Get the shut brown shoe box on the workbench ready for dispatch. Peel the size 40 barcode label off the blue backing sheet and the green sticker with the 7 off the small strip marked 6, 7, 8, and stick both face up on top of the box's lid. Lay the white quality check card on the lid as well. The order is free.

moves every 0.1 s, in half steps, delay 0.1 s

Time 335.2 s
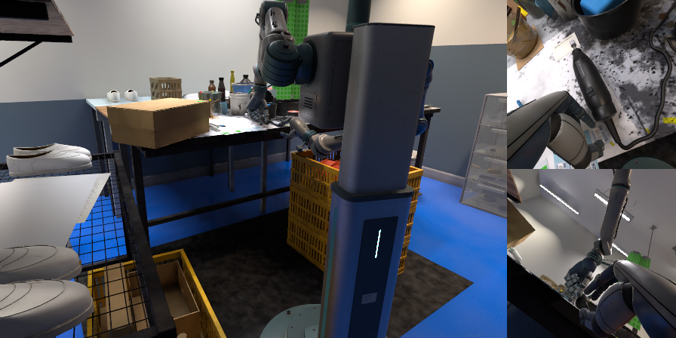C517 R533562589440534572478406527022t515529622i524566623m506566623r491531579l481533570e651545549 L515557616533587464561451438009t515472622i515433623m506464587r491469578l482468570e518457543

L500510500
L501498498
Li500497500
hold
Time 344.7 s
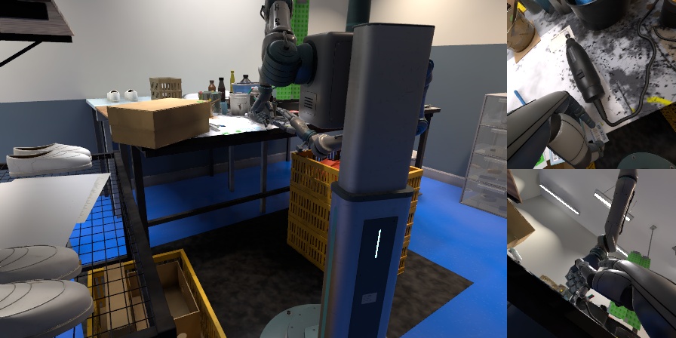C517 R533561589440534572478406527031t566595580i527637596m505643604r483627606l461601596e651545549 L520558608533587464561451438009t515472622i515434622m506463587r491469578l482468570e522452539

Rt492506496i500497503m500497503r500509492l499514491
Rt494495508i501492508m500468520r500490507l500499502
Rt491486516i502482515m500415512r503442519l505471515 Li500498500
Rt483481517i502478516m501397480r507402493l514433508 Li500500501
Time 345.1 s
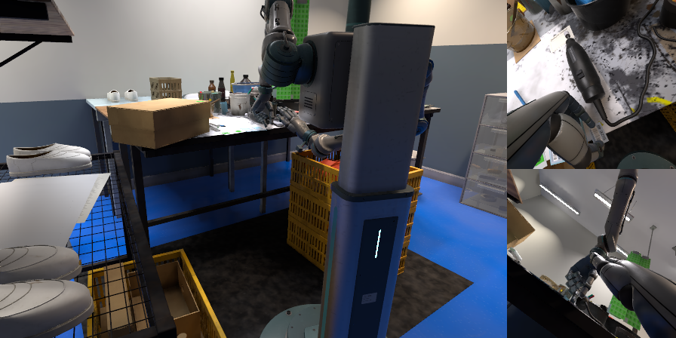C517 R533561589440534572478406527009t554597583i528630602m504612622r483620610l460609592e651545549 L520558608533587464561451438009t515472622i515434622m506463587r491469578l482468570e522452539

Rt478483512m501417457r508407461l519423483 Li500502500
Rt483490506i501491505m501462460r506445454l515442468 Li500503499
Rt491496501i500494503l510474467 Li500504499
Rt498498499m500497491l506494486 Li500501500
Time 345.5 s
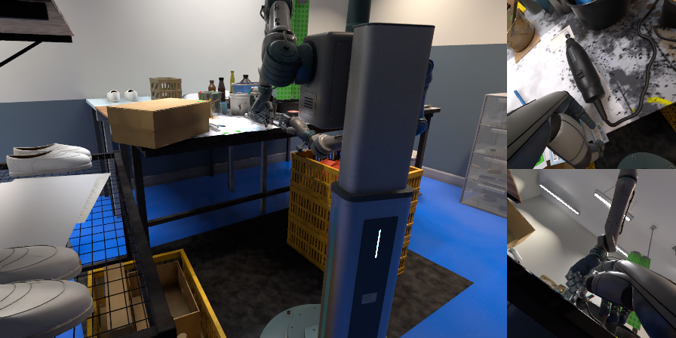C517 R533562589440534572478406527000t533581594i529613614m505530581r492527574l479530573e651545549 L520558608533587464561451438007t515472622i516437622m506463587r491469578l482468570e522452540

Rt500497500m500499493r500499497l502499495 Li500499501
Rr500499497l501500497
R500504500 Li499496501
R500514500497500498500r500499497
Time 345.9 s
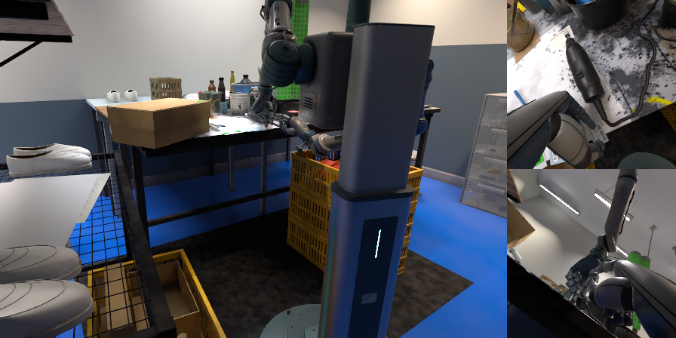C517 R533562589440534572478406527000t533579594i529610616m505529574r492526571l481529566e651545549 L520558608533587464561451438008t515472622i516436623m506463587r491469578l482468570e522452540

R503528500493500495500r500500497l501500498
R503542500492500494500r500500498
R503552502490500490500 Li500497500
R499554509488500489500
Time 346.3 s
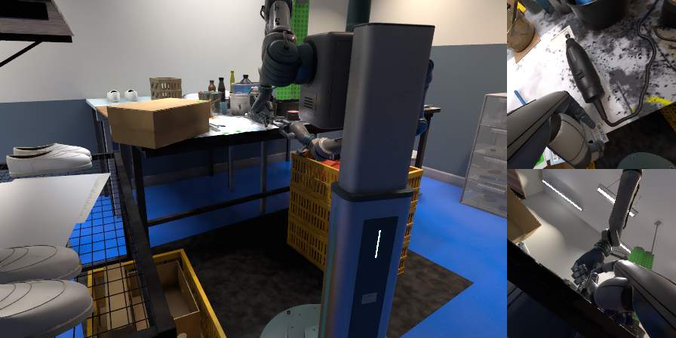C517 R534569589442540571475408531000t533578594i529610616m505529574r492526569l481529564e651545548 L520558608533587464561451438008t515472622i515435623m506463587r491469578l482468570e522452540

R496546517487500491500 Li500496500
R492530521490500493500e490502503 Li499496500
R492514521495500494500e493502503
R495504511 Li499496500
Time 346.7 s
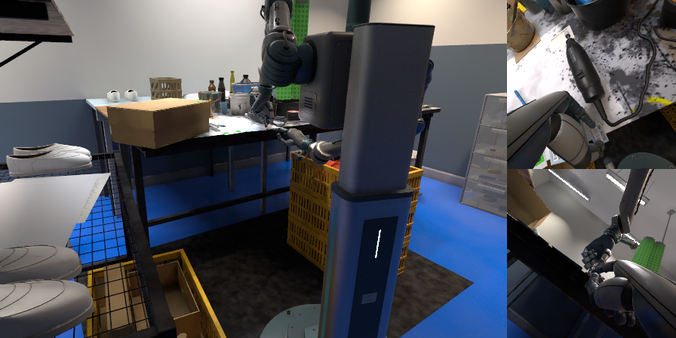C517 R532578593445549567469413538000t533578594i529610616m505529574r492526569l481529564e649546549 L520558608533587464561451438008t515472622i515434623m506463587r491469578l482468570e522452539

R499500504498500499500 Li499495500
R500500500
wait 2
L499502502
L497502505
